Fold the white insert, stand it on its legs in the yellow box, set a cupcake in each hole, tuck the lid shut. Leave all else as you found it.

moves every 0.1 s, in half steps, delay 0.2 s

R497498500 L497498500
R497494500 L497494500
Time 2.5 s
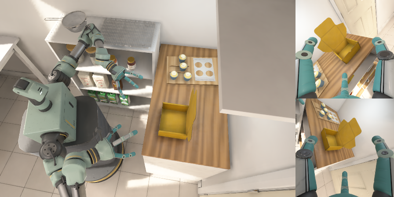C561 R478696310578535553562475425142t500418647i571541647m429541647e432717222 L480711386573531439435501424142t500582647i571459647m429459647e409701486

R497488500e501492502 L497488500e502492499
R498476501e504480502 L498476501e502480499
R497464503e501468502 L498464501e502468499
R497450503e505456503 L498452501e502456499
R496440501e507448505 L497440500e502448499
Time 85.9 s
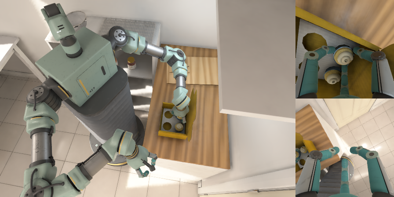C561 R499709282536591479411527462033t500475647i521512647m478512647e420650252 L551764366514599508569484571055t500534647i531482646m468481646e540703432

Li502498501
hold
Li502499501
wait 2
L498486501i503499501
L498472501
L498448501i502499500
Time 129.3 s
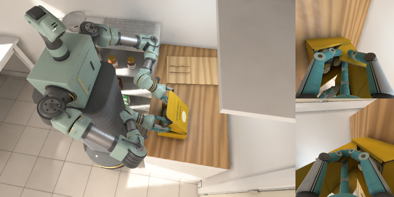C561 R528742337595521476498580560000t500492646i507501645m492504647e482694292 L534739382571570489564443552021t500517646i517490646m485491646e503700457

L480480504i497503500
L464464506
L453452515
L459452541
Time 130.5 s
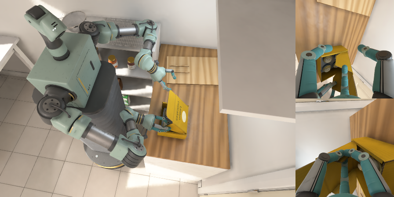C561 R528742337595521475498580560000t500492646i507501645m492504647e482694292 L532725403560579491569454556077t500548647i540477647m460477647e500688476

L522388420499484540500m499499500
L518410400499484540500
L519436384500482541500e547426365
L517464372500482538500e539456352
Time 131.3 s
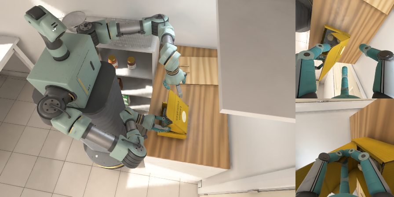C561 R528742337595521475498580560000t500492646i507500645m492504647e482695292 L539703375523597498570485570083t500550646i543475647m457475646e515658448

Rt500514492m516487488 L512510379500486528500
L511510403499488521500i494499500
Ri484494490m517486487 L507510430499492514500
R497496503500500500500t500516490i482492488m520485485 L495512460501494507500i490499500
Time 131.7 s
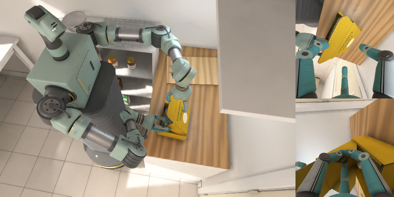C561 R528742337595521475498580560000t500492647i506501645m492504647e482694292 L541704355505600500566497575087t500550646i550476646m457475646e516656424

R495496504t500518489i480491486m525487482 L486520483i486500501
Rt500519488i480490484m526487480 L475528498499496498500i483500501
L467536504i480499501
Ri480489485 L465540508i477498501
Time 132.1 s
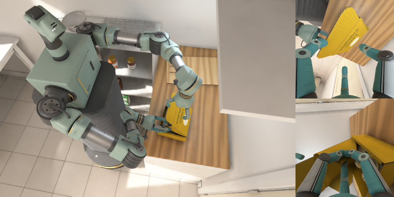C561 R528742337594521475498580560000t500493646i505502645m491504647e482694292 L540705349498600501565500576090t500550646i556478645m457475646e514655412

L465542508i475497501
L469546507i473497501
L474548506i471498500
L481550505i471500499
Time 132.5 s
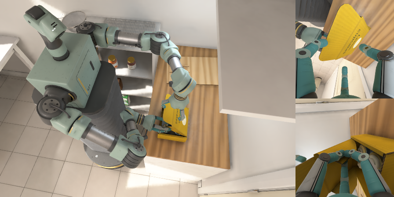C561 R528742336594521475498580560000t500493646i505502645m491504647e482694292 L534710349498600501565501576090t500550646i554476646m457475646e514658415

L487552506i470500498
L494552505i471502498e498552507
L501552504i473504497
L510550502498498494500i474506497
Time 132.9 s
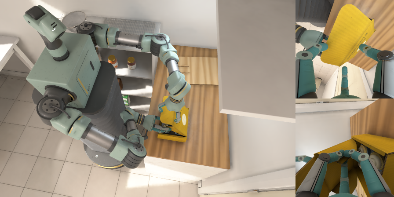C561 R528742336595521475498580560000t500493646i505502644m491504647e483694292 L531717350498600501565501576087t500550646i546470647m457475646e515663417

L514548501498498491500i475506496
L518546500t500496500i491507499m506501500
L517542502499496493500t500489499i487512498m514506499
L514530501t500482498i477519496m524511496
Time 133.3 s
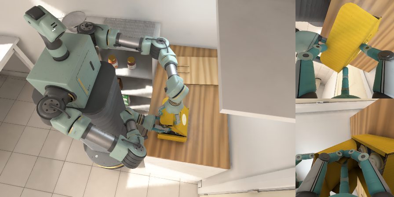C561 R528742336594521475498580560000t500493646i505502645m491504647e483694292 L531723350499600500565500576090t500551646i546468648m454476646e514669418

Lt500478496i468523494m528513494
L504514507t500481497i468521495m522509495
Lt500488498i473517497m513501498
Lt500493499i478515498m505496500
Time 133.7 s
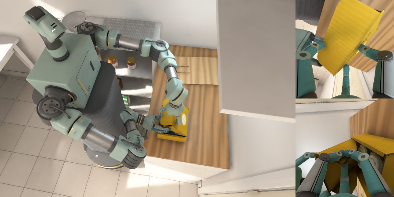C561 R528742336594521475498580560000t500493646i505502645m491504647e482694292 L534727349504600500564498577082t500546646i553467647m464486645e514672417

Lt500496500i482512499m502494501
Lt500499501i486510500m498492502
R496496498 Lt500501501i488509500m496491502
R494496489e494498487 L498508507498500501500i489509500m496491502
R493494482e489498478 L494502508499500498500t500501501i489508500m497493501
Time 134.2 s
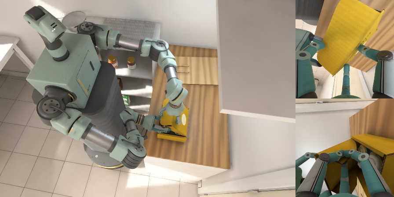C561 R528742336594521475498580560000t500493646i505502645m491504647e482694292 L534727349504600500564497577082t500545646i554467646m465486645e514673417

R493494479e488498476 L489494509498500494500t500501500i490507500
Rm525486481e493496482 L484486508497502490500i489507500
L478476508495502488500t500496500i486509500m505499500
Rt500513492i485494490m518488487 L477470506498502494500t500492500i482511500m511502499
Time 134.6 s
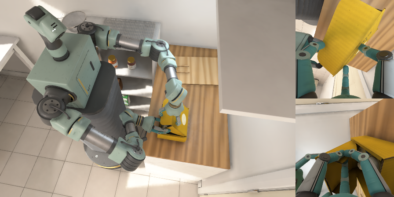C561 R527742334595521475497580560000t500493646i506501645m492505647e481695289 L533727349505600500564497577089t500548646i554468646m458480646e514672417

Rt500513493m517489488 L480464504499502506500t500490499i481512499m513504498
L486462501501500514500t500493499i485510499m510502499
L492458499502500519500t500497500i489507500m505498500
L497460497t500501500i492505500m501496500
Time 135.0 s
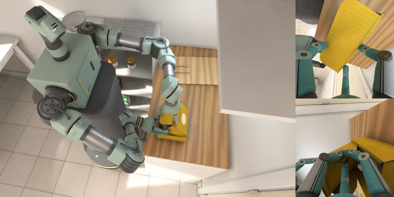C561 R527742333595521476497580560000t500493646i506501645m493505647e480695288 L531724349509600498565495576084t500547647i550470646m459481646e515670420

L500462497502500509500t500502500i494503500m499495500
L502472499t500506501m494494501
Rt500515491i483493489m520488486 Li496501500
Rt500518489i480491486m523486483 Lt500504500
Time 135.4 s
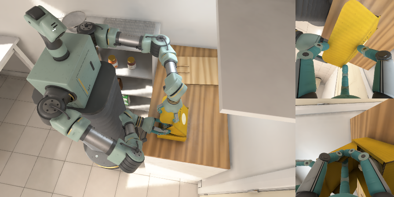C561 R527742333595521476498580560000t500493646i506501645m492505647e480695288 L530718349500600500565500576077t500545646i546474647m463479646e515665418

Rt500519488i479491484m524485481 Li495501500
Li494501500
R498498501
L503494495i493502499
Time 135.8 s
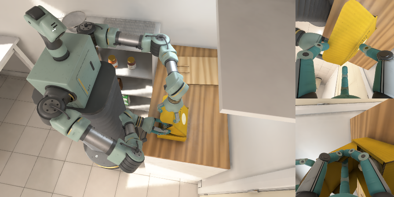C561 R527742333595521476498580560000t500493646i506501645m492505647e480695288 L530716349499600500565500576086t500550647i546474647m457476647e515663417

Ri479491485m524486482 L508492491
L513490487i492502499
L513494487499498498500i491502500
L510506490i489503500
R496500501 L506520495
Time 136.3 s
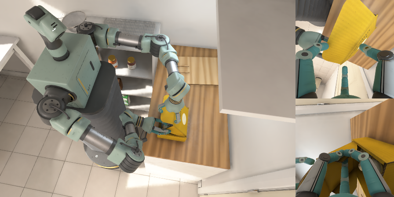C561 R528741333595521475498580560000t500493646i506500645m492505647e480694288 L531715347499600500565500576087t500550647i548474646m457476647e515663416

L502534499i486504499
L502542499i484505499
L504546499i482505499
L507548499499498496500i481505499
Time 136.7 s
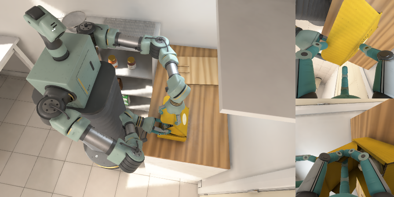C561 R528741333595521475498580560000t500493646i506500644m492504647e480694288 L532718347499600500565501576088t500550647i550473647m457476647e514665414

L510544500i480506498
L510538500499498496500i478506498
Li476507497
L504516499t500498500i474508497m504498499
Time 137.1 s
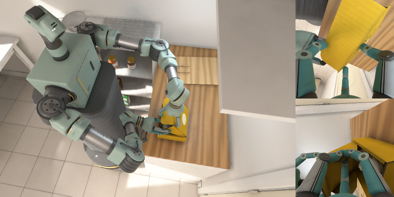C561 R528741333595521475498580560000t500493646i506501645m492505647e480694288 L533725346501600500565500576092t500552646i551472647m454477647e514670414

Lt500497501i473509497m505497500
L502508499500498500500t500496501i471510496
L500506500i470511496m506497500
Li468512495
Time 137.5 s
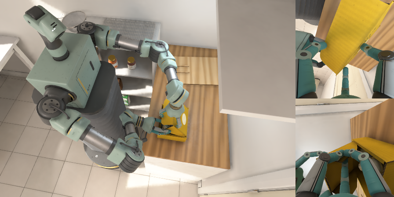C561 R528741333595521475498580560000t500493646i506501645m492505647e480694288 L533727346502600500565499576093t500552647i551471647m453476646e513671414

Lt500495500i467512494m507497500
L500504500i466513494m508496500
L499500498499498506500i465514493m509496500
L499494498t500494500i464515492
L497490497501500507500i463515492m510496501
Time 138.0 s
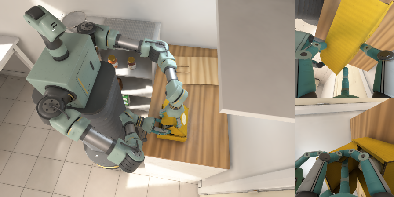C561 R528741333595521475498580560000t500493646i506501645m492505647e480694288 L534727346504600500565498576093t500552647i551471647m453476646e513671414

Rt500513493i486494491m517490489 L497488497i462516491m511496501
Rt500503498i496499498m504498498 L497488497499500506500t500494500i461518491m512496500
Rt500499500i501501500m499501500 Lm513496500
Rt500499500i502502500m499502500 Li461519490m514495499
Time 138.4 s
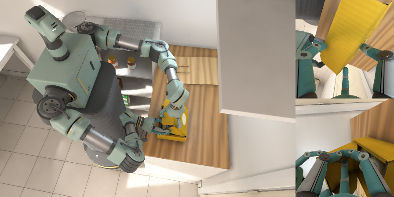C561 R528741333595521475498580560000t500492647i506500644m492504647e480694287 L534726346502600501565498576092t500551647i550470647m452476647e513671414

Rt500498499i503502499m498503499 Li462520489m516495499
Rt500496499i504504500m497503499 Lt500493499m517495499
Rt500492499i508507501m494504500 Lm518495499
Ri508509502m495503500 Li464520490m519495499
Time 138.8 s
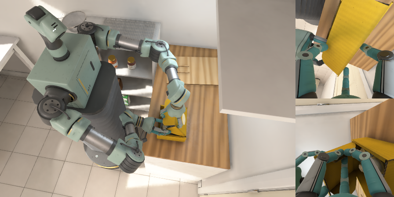C561 R527742333595521475498580560005t500489647i509501645m490506647e480695287 L534725346502600500565499576091t500551647i546471647m451477647e514670414

Rt500496500i507509502m497502500 Lt500492500i464521489m520494499
Ri505507501 Lm521494498
R494496502i503505501 Li465521489
R484494506t500502499i497498499m503498499 Li465522489m522494498
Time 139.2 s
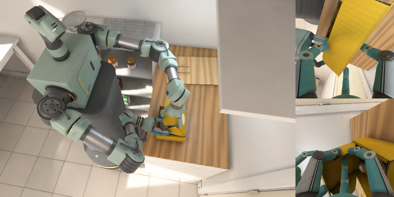C561 R527742333595521475498580560020t500482646i517508646m485509646e480695287 L534725346502600500565499576090t500551646i545471647m451477647e514670414

R469490510t500508497i489492496m510494496e478530489 Lt500491500m523493498
R449486516t500514493i481488490m517490490e456558481 Lm524493498
R432482515t500515493i481488489m517490489e437578474 Li464521489m523494498
R423482498t500494503i506503504m491505504e426576463 Lt500491500m524494498
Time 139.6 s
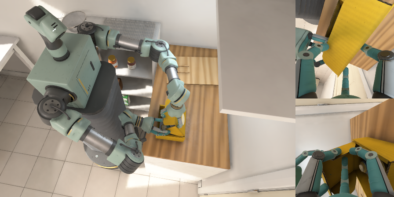C561 R526741333595521475498580560018t500483646i516510646m487507645e479696287 L534724346503600500565499576089t500551646i546473647m453476646e514670414

R432484473500500500500t500485505i514509506m484510506e427550449
R455488442502498506500t500480504i519511505m480512505e445496426 Li463521489
R486496423506494513500e476434414 Lt500490500m525494497
R523504424510488525500t500493500 Lm525495497
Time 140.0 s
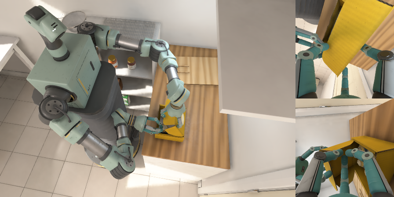C561 R515739334594522476497580560014t500483646i513507645m488507645e468708281 L534724346503600500564498576088t500551647i546473647m454475646e514670414

R551510433514484535500i503502500
R568514441516484541500e526338437 L493506504m526495497
R576516448517484546500e502360439
R579520451517482546500e483388444
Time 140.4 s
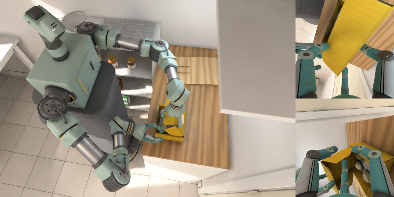C561 R516740323593532481486577563043t500470647i526514646m474514647e467695269 L534724346503600500564498577088t500550647i546473647m455474646e514670414

R581520460518482544500e480406454 Lm527496496
R580524465518480544500e493418475
R579528474520480546500e502434490
R580534481520480546500e522440511 Li462521488m528496496
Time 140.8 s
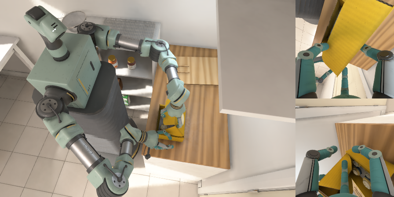C561 R529744314583555492463565566044t500470647i526515646m474515647e466676260 L534724346503600500564498577088t500550647i546473648m455474646e514670414

R579536487520482546500e536454528
R579540492518482544500e551460546
R574538499519484542500e569464568 Lm529497496
R559532503515486531500
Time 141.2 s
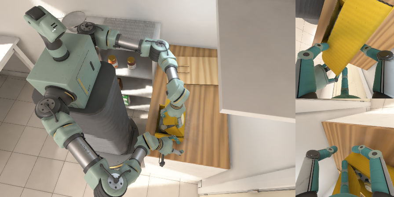C561 R541751310567574506443547567044t500470647i526515646m474515647e468666260 L534724346503600500564498577088t500550647i547473647m455474646e514670414

R548520505511490522500
R532516505507492518500e559460578 Lm528499496
R531508503506494513500e555466576 Le497508490
R531508500503496510500e536496553 Lm528500496
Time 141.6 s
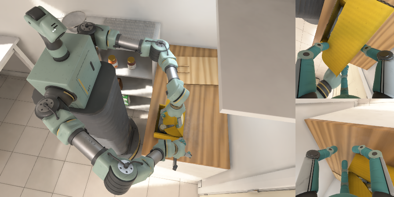C561 R550758310551584517430529565044t500470647i526515646m474515647e477661269 L534724345503600499564498576087t500550647i547474647m457473646e514670414

R531508503505496509500e516528526 Li461519488
R526512520506496513500e507562512 Lm528501496
R523516541507494515500e503582510 Lt500491499
R517510556506494513500e508570519
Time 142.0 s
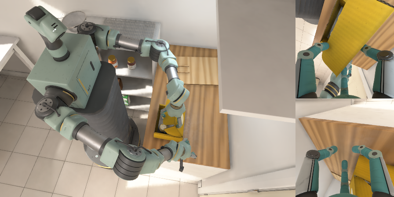C561 R556759310545587520427523564044t500470647i526515646m474515647e483657278 L534724346503600499564498576087t500550647i547474647m457473646e514669414

R508506563e508550522 Li460518488m528502496
R496500552e506526516
R485498535e502514506 Lm528503496
R482496520
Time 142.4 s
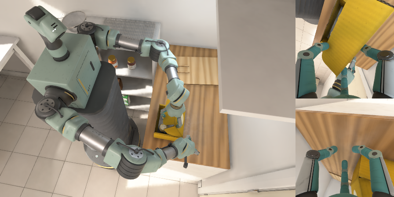C561 R559762316538589524423515562044t500470647i526515646m474515647e484667280 L534724345503600499565498576087t500550646i547474647m457473646e514669414

hold
Li460518488m528504496
R495498504 Lt500491500
hold
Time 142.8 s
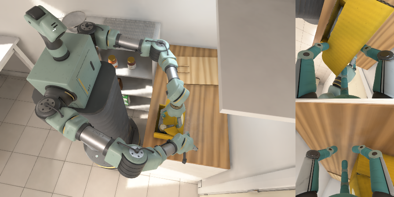C561 R558762321537589525423515562044t500470647i526515646m474515647e484667280 L534724346503600499565498576087t500550646i547474648m456473646e514669414

Li460517488m528505496
hold
Lt500492500
R498496504 Lm528505496
Lm528506496
hold
R498498504 Li460516488
Lt500491501
hold
Lm528505496
Li459516488
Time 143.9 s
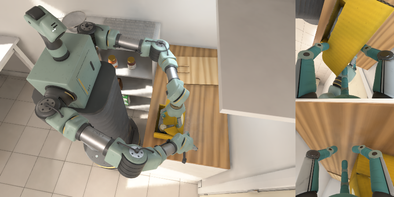C561 R558762321537589525423515562044t500470647i526515646m474515647e484667281 L534724346503600500565498576086t500550647i546474648m457475647e514669414

L491510505
L485516504
L481522505499500508500t500491499
L475528505
R497496503 L473534504500500510500
L473538504i459516488
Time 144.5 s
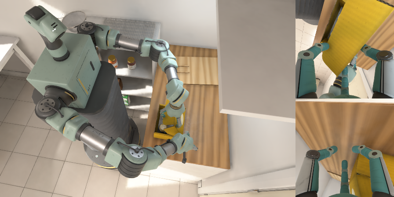C561 R558762321537589525423515562044t500470647i526515646m474515647e484667281 L533724346504600500565498576086t500550647i547474648m457476647e514670414

R496496501500502500500 L470542504502500512500m528500496
R487496500 L467546504500502510500m527499496
R479496499500504500500e495498491 L468544505499502508500m526497497
R470496498e488498482 L471538506501502504500m524495497
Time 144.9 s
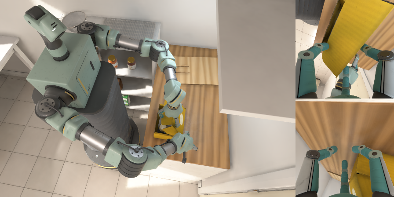C561 R558762321537589525423515562044t500470647i526515646m474515647e484667281 L531727346505600500566497575084t500550646i546473648m457482646e514671415

R469496500499504498500e486500480 L481522505500500500500t500499500i487505494m514494498
R471494503e489504483 Lt500502500i497499499m507493499
R478496505e490506488 Lt500504500i504495501m503491500
L494506505t500505501i509493504m498492501
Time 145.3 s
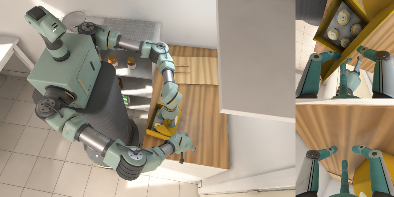C561 R555762320538590524424515564044t500470647i526515646m474515647e483666278 L528732346504600499566499575045t500542646i512487639m475479644e513675416

Lt500505501i514492505m494492502
Lt500504500i516492505m492493501
Lt500504500i516493504m491495501
R495496504 Li514495502m490501501
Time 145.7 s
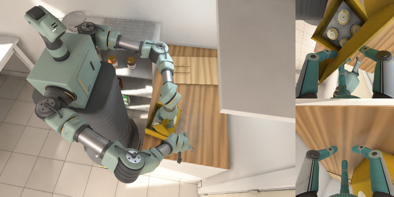C561 R552762321538589523425516564044t500470647i526515646m474515647e482666277 L527733346504600499566499575061t500546647i522480643m473472646e513676417

R495496504500500500500 Lt500503500i511497501m491504501
Li508500500m492506500
Lt500502500i506502500m495505500
Li503503500
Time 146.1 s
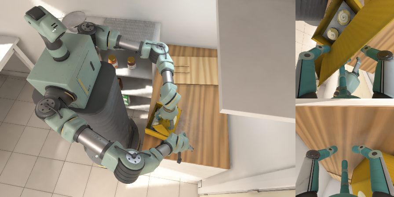C561 R552762321538589523425515564044t500470647i526515646m474515647e482666276 L527733346503600499567498575083t500549647i542472647m462470647e513676416

Li501503500
Li499503500
R494496499t500494500i505503500m495503500 L497498503500500500500t500506500i501500500m496498500
R488494492500502503500 L497494503500504500500
R478488477500506503500e483504476 L497488500501510502500t500506500
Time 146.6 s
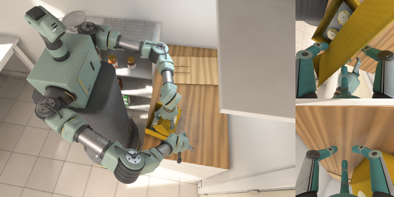C561 R552762321538589523425515564044t500470647i526515646m474515647e482666276 L527733346503600499567499575087t500551647i548474647m457475647e513676416

R462480454499510508500e466498455 L497476497501520504500i499500500
R447474429499514511500e451500437 L498466494501526504500i500499500
R431468409497518515500e435492424 L499460493501528504500t500494500i493502500m506504500
R416464404497522518500e433480425 L501456494500522503500t500492500i492504500m508505499
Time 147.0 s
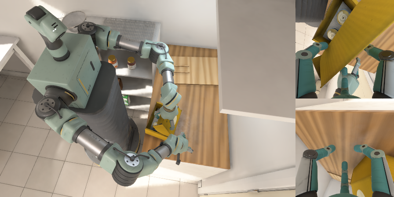C561 R551761319537590523426514565055t500464647i531518646m469517647e479665273 L527733346503600499569499573095t500557647i549473647m454473647e513675416

R395460416495526519500e430468428 L505452496501514502500t500496500i495502500m503502500
R381458443497528521500e431468435 L510448497t500503500i502498500m495497500
R368460484495528522500e441470447 L517446496t500507500i506496500m491494500
R364462521495528522500 L525446493t500504500i505497500m494496500
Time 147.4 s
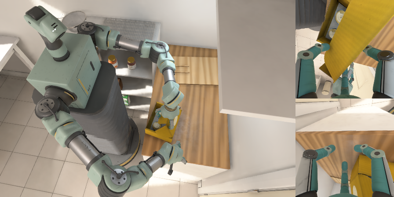C561 R538756303531593518433509573056t500464647i531518647m469518647e469662261 L527726344500600500578500562084t500551647i544475647m459477646e513672414

R365466546494526521500e474478480 L532446489t500510500i510494500m489494500
R367470562495526519500e487486490 L538448487t500509500m491495500
R372474574494524518500e501490502 L543450486
R378474585496526517500 L545448486
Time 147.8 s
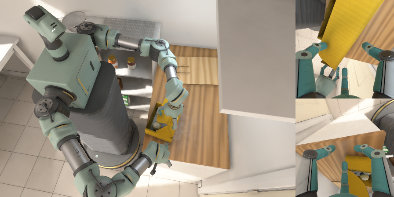C561 R518751302522597511444503583056t500464647i531518647m469518647e460657253 L530718343500600500579500561101t500559647i551470647m450471647e513666411

R388480600496526517500 L545442492i501500500
R399484614497526515500 L540438511496498498500
R418488627497526513500 L525446552492496499500
R431496637499526508500 L515466594487492497500
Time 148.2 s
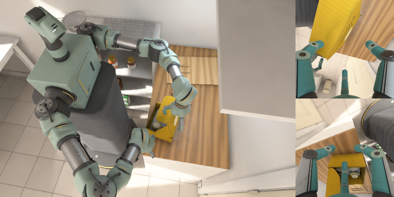C561 R498748314515599506455501589056t500464647i531518647m469518647e462656255 L538711340500600500579500561115t500566647i557467647m443467647e512661406

R449508643501526504500 L513484626486490499500
R464524646505528496500 L519494640483488498500
R485544639507528486500 L532500640484488500500
R503558630512528477500 L544504632484488500500
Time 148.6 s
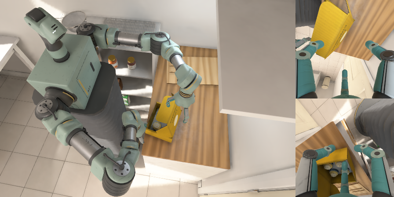C561 R487747333510599504467500595056t500464647i531518647m469518647e477655270 L542704350501600495577502564115t500566647i557467647m443467647e515658418

R517566615514524473500 L557508624484488500500e493544612
R523564597516522472500 L568516618484488500500
R521552573512516477500 L579528609482488500500
R515536550509512482500 L587544594482488500500
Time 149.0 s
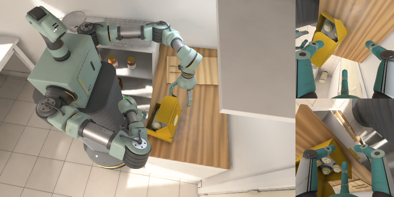C561 R486755354520598505481498598056t500464647i531518647m469518647e489667289 L548705371502599486573508568115t500566647i557467647m443467647e516662441

R507520528 L594562573482488500500
L596574553484488500500
L593580535484490500500
L582576521487490500500
